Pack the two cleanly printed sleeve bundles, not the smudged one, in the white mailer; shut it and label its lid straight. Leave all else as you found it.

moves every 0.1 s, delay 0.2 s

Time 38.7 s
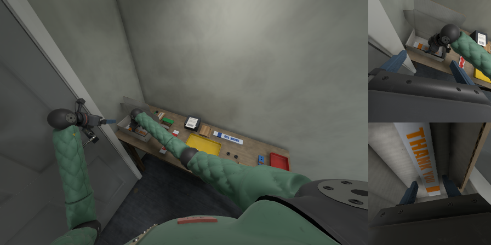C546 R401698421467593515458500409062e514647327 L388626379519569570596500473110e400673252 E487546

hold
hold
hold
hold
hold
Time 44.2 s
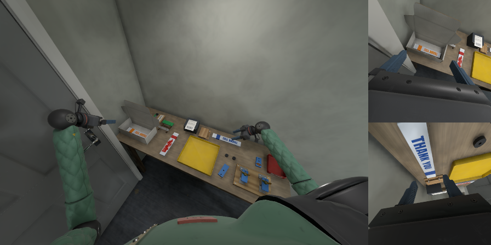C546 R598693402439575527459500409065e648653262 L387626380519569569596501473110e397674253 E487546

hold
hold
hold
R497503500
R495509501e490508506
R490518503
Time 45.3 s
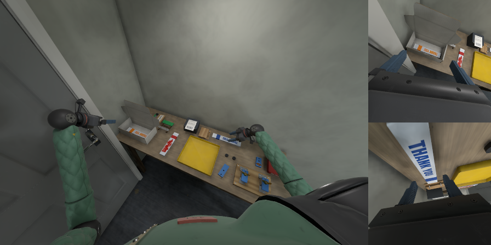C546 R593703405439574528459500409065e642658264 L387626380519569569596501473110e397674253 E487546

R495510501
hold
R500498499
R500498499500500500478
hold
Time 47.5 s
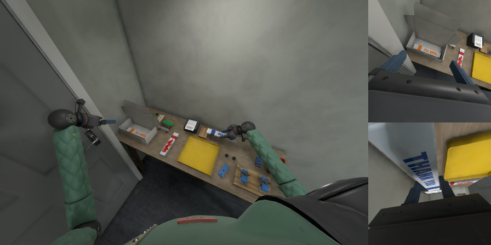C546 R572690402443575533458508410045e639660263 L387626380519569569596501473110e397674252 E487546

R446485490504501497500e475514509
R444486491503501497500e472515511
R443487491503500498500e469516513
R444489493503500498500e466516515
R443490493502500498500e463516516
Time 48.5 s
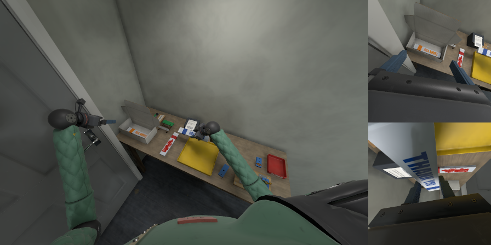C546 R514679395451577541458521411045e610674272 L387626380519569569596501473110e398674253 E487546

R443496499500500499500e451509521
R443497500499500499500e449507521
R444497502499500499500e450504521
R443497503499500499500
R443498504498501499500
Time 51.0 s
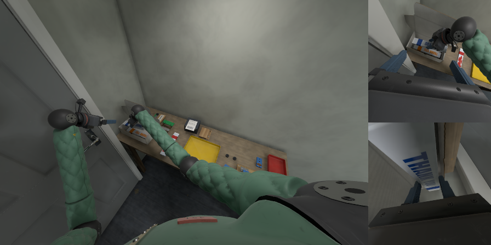C546 R400682420455586521458500409045e513655318 L388626379519569569596501473110e400674252 E487546

R502498499
R503498499
hold
hold
hold
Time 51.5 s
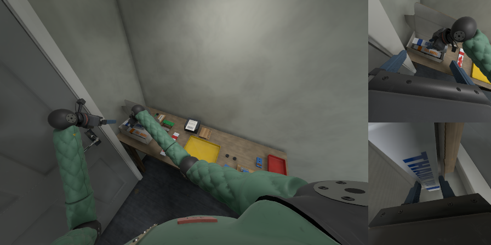C546 R400682420455587521458500409045e513655318 L388626379519569569596500473110e400674252 E487546

R501502499
R501508500
R502517500
R503524501
R503530501
R502531501
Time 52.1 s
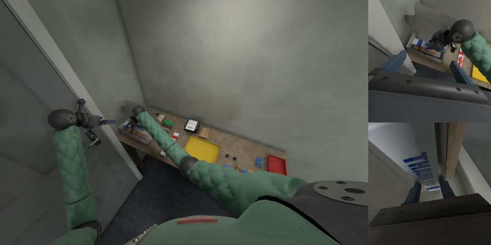C546 R400686420455587521458500409045e513655318 L388626379519569569596500473110e400674252 E487546

R502530500
R503527499
R503521499
R502518498500501500517
R501509499
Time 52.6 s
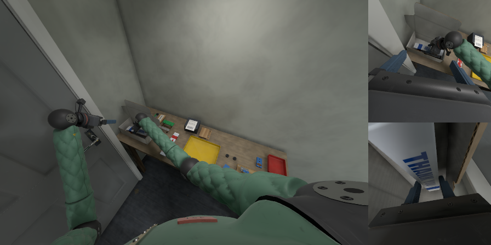C546 R401703421455586521458500409046e514656317 L388626379519569569596500473110e400674252 E487546

R501503499500500499500
hold
hold
hold
hold
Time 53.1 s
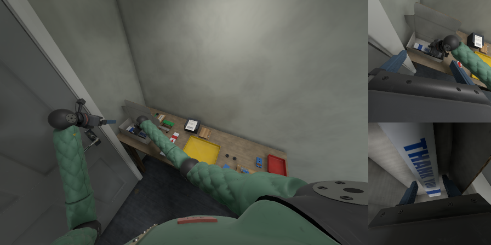C546 R401708421455586522457500410063e514657316 L388627379519569569596500473110e400674252 E487546

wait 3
R502492499500500500507
R505486498
R515481494
R526482488
R536487483
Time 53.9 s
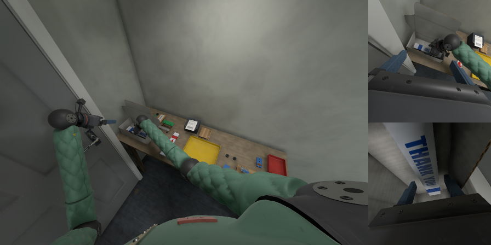C546 R402705421455587522457500410070e514657316 L388627379519569569596500473110e400674252 E487546

R540493480e526520482
R538497482
R531498485
R525499488
R521500490
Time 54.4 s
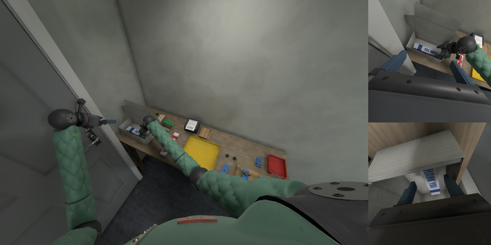C546 R418700413455587522457501410070e528667307 L388626380519569570596501473110e399674252 E487546

R519499491
R519499490
R521500490
R521500489
R522500489
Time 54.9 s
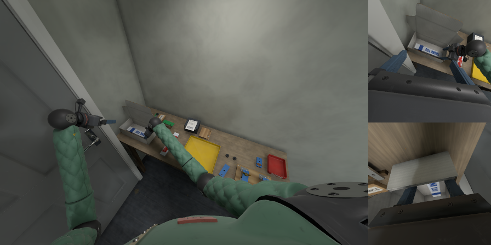C546 R429700408455587522457501410070e537672302 L388626380519569569596500473110e400674252 E487546

R522500489
R522500489
R522500489
R522501490
R521500490
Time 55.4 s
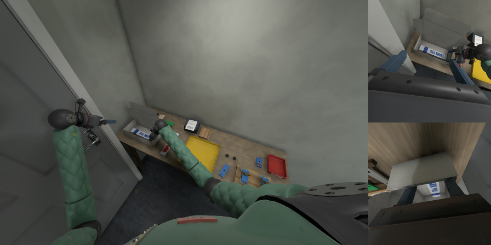C546 R440700403455587522457501410070e546676296 L388626380519569569596500473110e399674252 E487546

R514500494
hold
R501500499
hold
R501499499 L502499500500500500496
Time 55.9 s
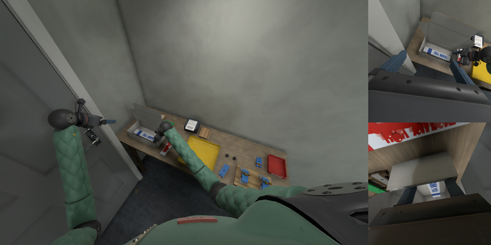C546 R447700400455587522457501410070e552678293 L388626380519569569596501473110e399674252 E487546

R500494499 L506503504503500498500
R500486499e492498504 L510508511505500495500
R500473497500500501500 L515518522508500493500
R501465492500500502460 L518526531510500492500
R506460485500501503460 L519535537507502494500e530506506
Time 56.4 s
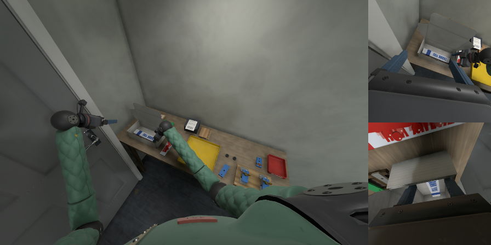C546 R447699399455587522457500410070e551678293 L389628381520567571596499473106e403676252 E487546

R514461479500501504462 L515536538502504500500e515499515
R523460477501500505500 L511537541495507507500e494491527
R530462479501500505500 L508537542489509513500e477483537
R538467489501501505500 L504532544485511517500e468475548
R542470501502501505500 L500529545482511519500e468468556
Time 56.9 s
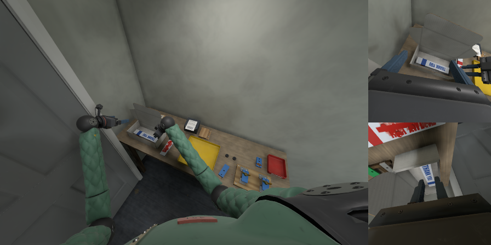C546 R450681393451584522456499410026e554679289 L396644399528559576595495469106e412677256 E487546

R543477515502500504500 L497524547481511519500e460458561
R540482527502500503500 L495519547480511519500e454448563
R531489534502500502500 L492514543481509518500e456442561
R523494536503500501500 L490510540483508517500e472444560
R514497527 L492505528488506512500e485456546
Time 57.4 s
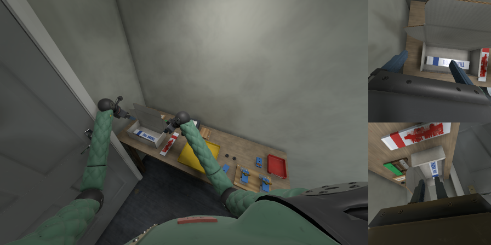C546 R471666395445579526456498410025e566680288 L396662425517587546585511448106e392659282 E487546

R509497518 L496500517492504508500e490466533
R504497507501500501500 L498497505e494480517
L500496500e500490509
hold
hold
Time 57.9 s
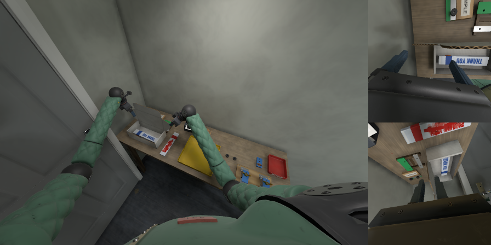C546 R478664406444578528456500410025e569677294 L392665438502597526577515438106e381639300 E487546

hold
hold
R501500500 L502499500
R501500500
R501500499 L501498499
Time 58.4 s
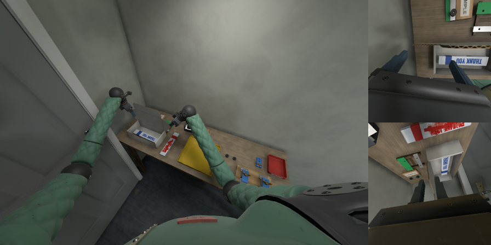C546 R478665407443578528456500410025e569677295 L393665439502596526577515438106e381639300 E487546

hold
hold
hold
R496505502 L503505504e500492510
R492511504 L504511508e497487512
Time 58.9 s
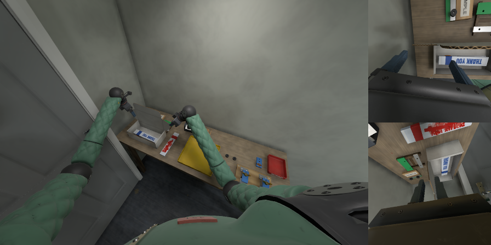C546 R478665407443578528456500410025e569677294 L393665439502596526577515438106e381639300 E487546

R490513504 L504514510e502489514
R490513504 L504513509
R490513504 L505513509
R492511504 L504511509
R495507502 L504507505
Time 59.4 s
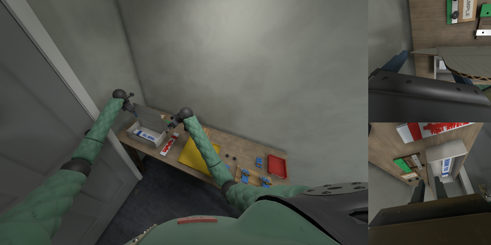C546 R474671409443578528456500410025e567677294 L394672443502597526577515438106e381636303 E487546

hold
hold
R501498499500500500474
hold
hold
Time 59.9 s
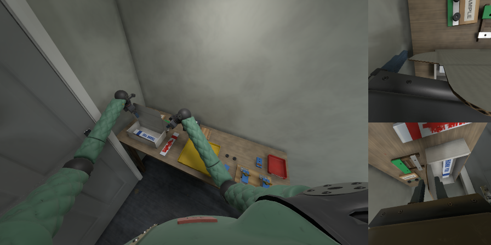C546 R471674410443578528456500410025e565677294 L395675445502596526577515438106e383636305 E487546

hold
hold
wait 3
R501499498 L501497498
hold
R501498498
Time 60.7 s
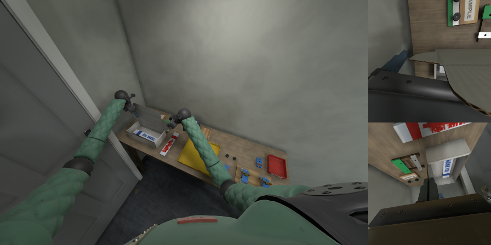C546 R471674410444578528456500410002e565677295 L395675445502596526577515438106e383636305 E487546

L501498499
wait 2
Re507495511
Re519492517
Re526490521
Re526489521
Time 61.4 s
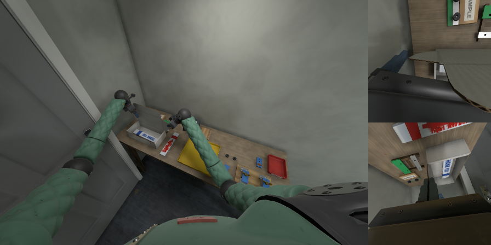C546 R471674410444578528456500410002e567677295 L395675445502596526577515438106e382636305 E487546

Re525488521
Re524486522
R502498499500501500500e522487520 L501498498
R501498498500503500500e514491514 L503499496
R500498496500506500500e505496507 L505499493502499500500
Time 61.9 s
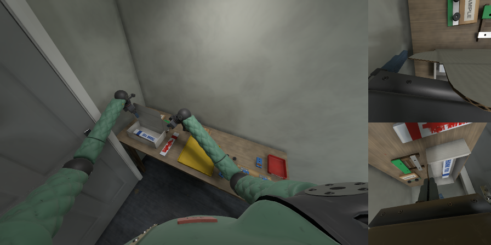C546 R471674410444578528456500410002e581672304 L395675445502596526577515438106e382636304 E487546

R498498494500510500500e495502498 L503499492503499501500
R496498493500514500500 L500499492504499501500
R495499493500517500500 L499500491505498500500
R494499493500519500500 L499500490505498500500
R493499493500519500500 L500500490505498500500
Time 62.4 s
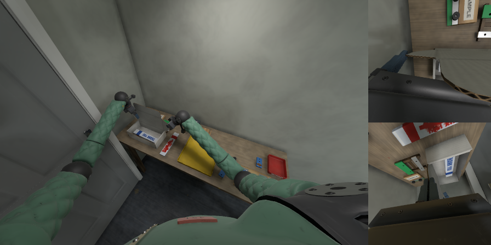C546 R471674408448578535444500417002e584671304 L395675442501595530577518439106e381639300 E487546

R493499494500520500500 L502500490505498500500
R493499495500519500500 L503500490505498500500
R492499495500519500500 L505499490505499500500
R491499496500519501500 L506499490505499500500
R491499496500519501500 L507499490505499500500
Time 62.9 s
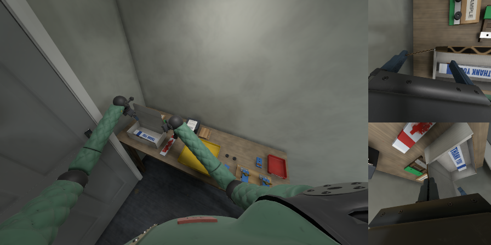C546 R468674405464578551419500442002e572677294 L395676438499592538580524445107e378644293 E487546

R491499496501519500500 L507500490507499500500
R491499497501519500500 L507499491509500499500e504513485
R491498497501518500500 L508500492510501498500
R492498498500518501500 L509499493512502498500
R492499499500519501500 L509499494513502498500
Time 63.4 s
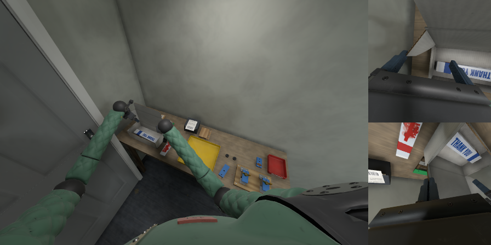C546 R465674404481578560405500470002e555680286 L396676434498588547581529450106e377649284 E487546

R492499499500519500500 L510499494513502497500
R491498499500519500500 L510499494513501497500
R491498500501519500500e475492512 L510499495514501497500
R491500499503519500500e485491519 L510500495516502497500
R492501499505519499500e489491521 L509501495519503496500
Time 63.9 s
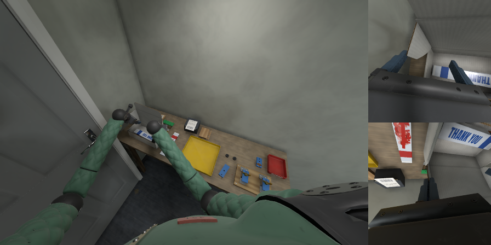C546 R460674404504578563400500507002e537679283 L401676432503575567582536455106e378656272 E487546

R491502496507518498500e490492518 L509502493522503495500
R490503495509516498500e490493514 L506502492522502495500
R491504494511513497500e490495508 L505502491515500494500
R492504495511510497500e495496510 L504502491508498493500
R496503497507505498500e499497509 L503501494503499495500
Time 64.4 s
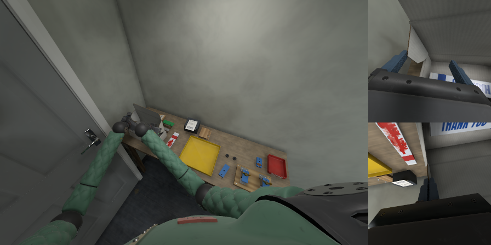C546 R455676403528571565408501539002e533676290 L404677429511548587583544466106e381665256 E487546

Re499497506 L503500497501500498500
R501499500501500501500
L502499499
R501498499
hold
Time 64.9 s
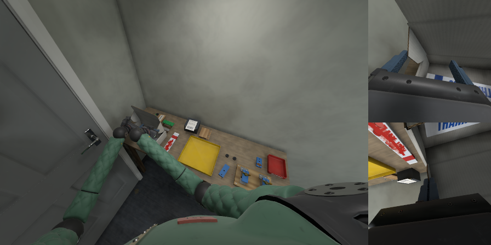C546 R453677402537563568412499548002e532675292 L405679427512540591587540470106e384667252 E487546

hold
R500500498502500500500 L502500501505502499500
R499502496506501498500 L503502504513506498500
R497505494510502496500 L502504501513505496500
R494508493514503495500 L498506495507501493500
R494510492517502494500 L499509490501499491500
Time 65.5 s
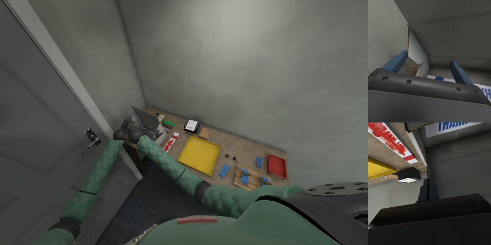C546 R453678401539558571413499549002e532675291 L405680428517530594586542471106e381666251 E487546

R496512491518500492500 L498511489499498490500
R497513492518499492500 L499512490499498489500
R497514493517499492500e505498509 L500512492500498490500
R497514494516499493500 L500512494500497490500
R498513495515499493500 L501512495499497491500
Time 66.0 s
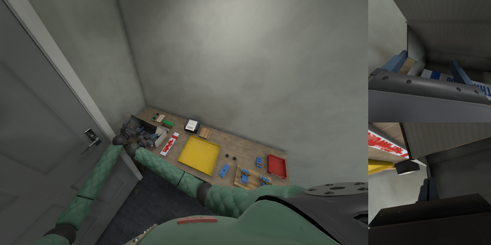C546 R450684397548529583414497551002e535676291 L404685424519524595593527474106e379666246 E487546

R499510496513499495500 L501509496499498493500
R499506497509499497500 L501505497500499495500
R500503497505499498500 L501503498500499497500
hold
R501499498501499501500
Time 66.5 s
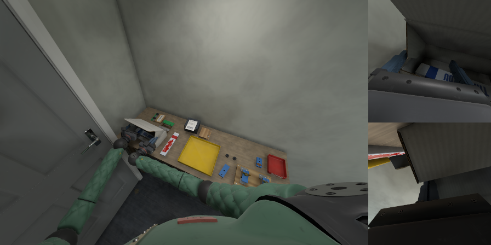C546 R449690396550506586414496550002e536675294 L403691422519522596596515478106e382668244 E487546

hold
hold
R500499499 L501497496
L500496491
L496490482
L491481473
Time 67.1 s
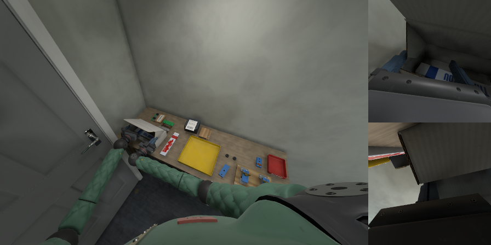C546 R449691395550504586414496550002e536675295 L403691422518522596597514478106e382669243 E487546

L490471468500502502500
L494465467499504505465e471486477
L502462467497507509500e464480481
L512461467495510512500
L522462466494514516500
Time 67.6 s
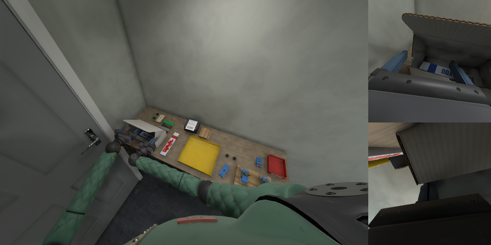C546 R449691395549504587413496549002e536675295 L399681409520524595596516476106e376667230 E487546

L527463467493516519500
L528464470492517521500
L528466474492517522500
L526467479493517522500
L524468484493517523500
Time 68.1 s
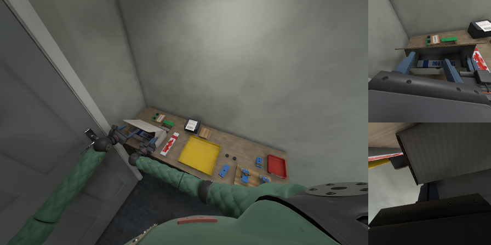C546 R449691396549504587413495549002e537675295 L408664393530540587582536455071e355652225 E487546

L521472490493517523500
L518476496492517524500
L515480503492516524500
L512484508493515524500
L508489515493515524500
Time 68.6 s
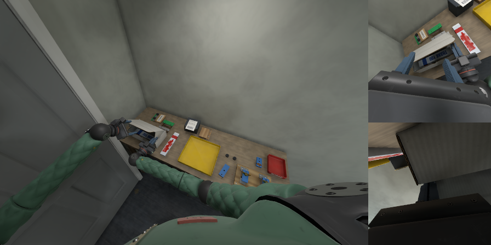C546 R449691396549504587413496549002e537675295 L420648385532566569541556428071e340634241 E487546

L504494521493514524500
L501499528493514524500
L498504533493514524500
L494510538493513524500
L490514541494511523500
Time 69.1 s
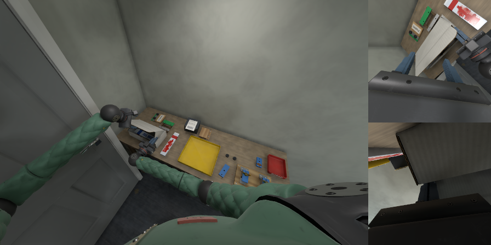C546 R449691395549504587413495550002e537675294 L423644394515584553496554416071e341624267 E487546

L488517542494510521500
L487518540495509519500
L490515532496507515500
L493510521498504510500
L497504510499502505500
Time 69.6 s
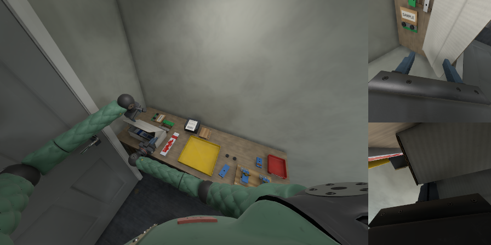C546 R449691395549504587413495550002e537675294 L417653415490590541460535415071e349616290 E487546

L500500503
hold
hold
hold
hold
